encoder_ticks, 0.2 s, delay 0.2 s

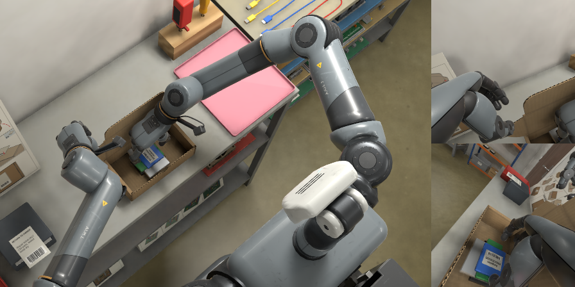R joints 90 47 -122 92 -23 17 103, 506 -3 66, 0 -1 -100, 16 99 -1, 41, tips 17 7 118, 27 86 119, 6 44 74, -13 41 66. L joints 49 75 -60 127 46 -52 83, 565 127 203, 0 -34 -94, -100 -1 0, 29, tips 16 -24 123, 26 -70 125, 6 -70 124, -13 -41 67. Torso joints 735. Camera 49 386 1544, 22 -33 -92, -66 -74 11
3074,2583,663,3100,1792,2246,3221,41,17,7,118,27,86,119,6,44,74,-13,41,66,2608,2900,1360,3491,2576,1460,2988,29,16,-24,123,26,-70,125,6,-70,124,-13,-41,67,735

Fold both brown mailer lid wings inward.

3216,2684,563,3269,1788,2151,3348,42,17,7,118,27,85,119,6,44,74,-13,40,66,2608,2900,1360,3490,2577,1460,2987,30,16,-24,124,26,-70,125,6,-70,124,-13,-41,67,735
